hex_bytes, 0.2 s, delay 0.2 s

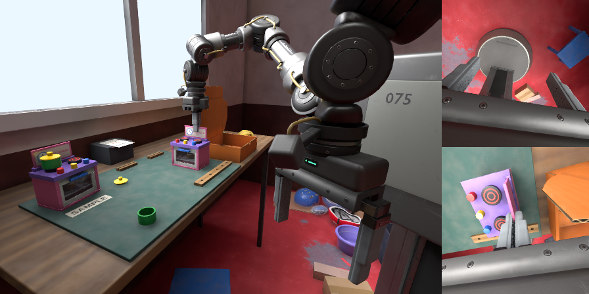R -90 175 847, 0 100 0, 45 0 89, 3. L 124 192 247, 0 100 0, -46 0 89, 110. Camera 1122, 0 28 96, 100 -2 0

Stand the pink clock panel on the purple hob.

7FD7F77F8800800800E04800800800800800800000
